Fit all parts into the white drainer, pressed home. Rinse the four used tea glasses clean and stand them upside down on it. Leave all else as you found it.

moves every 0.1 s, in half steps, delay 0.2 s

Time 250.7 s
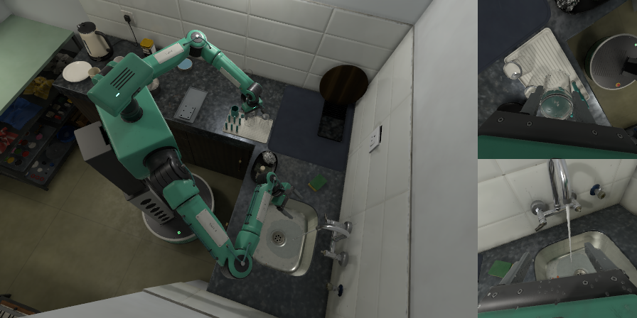C565 R580787321571557458449500414100e507742259 L529802462500600500414500450053e454716508

hold
R496498499
hold
hold
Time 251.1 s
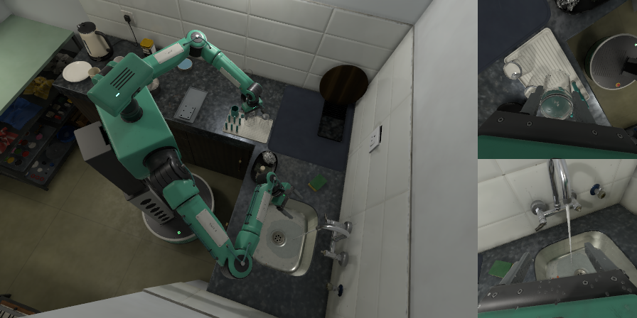C565 R580787321571557459449500414100e507742259 L529802462500600500414500450053e454716508

hold
L494516500
L493536502
L494552500
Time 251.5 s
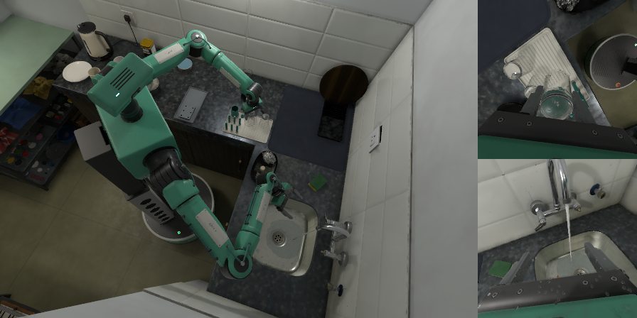C565 R580787321571557459449500414100e507742258 L529803462500600500414500450053e454716508

L497562500
L497568500501500498500
L497566500
L497554500
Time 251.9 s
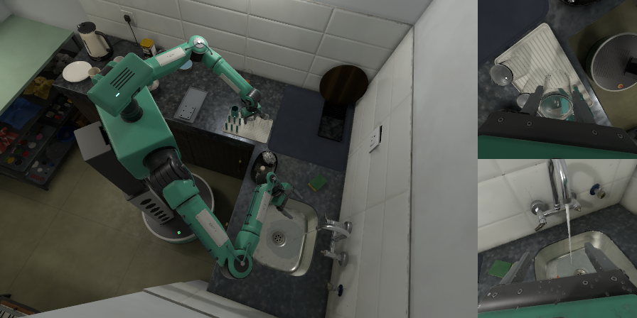C565 R580787321571557459449500414100e507742258 L529816462500600500414500449053e455723507

L497540500
L497520500
hold
hold
